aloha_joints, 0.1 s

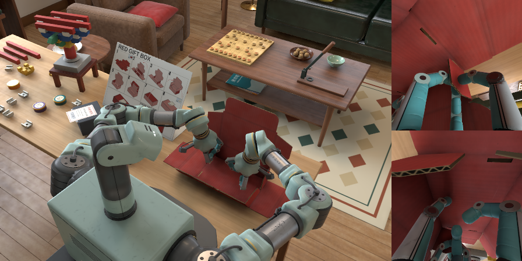R joints 78 16 -89 82 -124 82 67, 564 12 767, 12 27 -96, -90 43 1, 23, tips 0 -21 154, 17 9 108, -16 9 108. L joints 71 35 -76 100 -150 98 123, 579 155 784, 34 -8 -94, 1 100 -8, 0, tips 0 11 131, 6 -5 132, -5 -4 132. Torso joints 264. Base. Camera -249 -412 1806, 59 46 -67, 62 -79 0
[1.234, 0.615, -1.329, 1.740, -2.625, 1.709, 2.141, 0.00, 0.000, 0.011, 0.131, 0.006, -0.005, 0.132, -0.005, -0.004, 0.132, 1.368, 0.287, -1.547, 1.426, -2.170, 1.436, 1.175, 0.16, 0.000, -0.021, 0.154, 0.017, 0.009, 0.108, -0.016, 0.009, 0.108, 0.264, 0.000, 0.000, 0.000]

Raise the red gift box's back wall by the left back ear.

[1.223, 0.613, -1.330, 1.732, -2.622, 1.698, 2.135, 0.05, 0.000, -0.005, 0.120, -0.012, 0.008, 0.113, 0.014, 0.008, 0.113, 1.412, 0.334, -1.521, 1.507, -2.175, 1.490, 1.284, 0.14, 0.000, -0.010, 0.151, 0.016, 0.009, 0.108, -0.016, 0.009, 0.108, 0.264, 0.000, 0.000, 0.000]
